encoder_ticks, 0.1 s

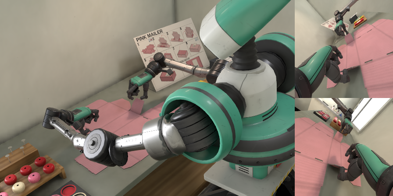R joints 60 16 -23 41 86 -81 -82, 623 -123 63, 6 37 -93, 16 91 37, 24, tips 16 20 106, 16 75 107, 6 44 74, -10 40 66, -21 39 59. L joints 64 23 -43 40 105 -75 -84, 623 135 62, 6 -36 -93, -16 92 -37, 25, tips 15 -19 106, 16 -75 107, 6 -44 74, -10 -40 66, -21 -39 60. Torso joints 282. Base. Camera -341 718 808, 63 -60 -50, -72 -69 -9
2726,2229,1791,2510,3022,1128,1114,24,16,20,106,16,75,107,6,44,74,-10,40,66,-21,39,59,2777,2310,1559,2505,3246,1194,1095,25,15,-19,106,16,-75,107,6,-44,74,-10,-40,66,-21,-39,60,282,0,0,2048

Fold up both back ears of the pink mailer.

2734,2205,1750,2546,2974,1151,1184,24,17,21,105,16,75,107,6,44,75,-10,40,66,-21,39,60,2791,2290,1514,2548,3195,1228,1176,24,17,-20,106,16,-75,108,6,-44,74,-10,-40,66,-21,-39,60,282,0,0,2048
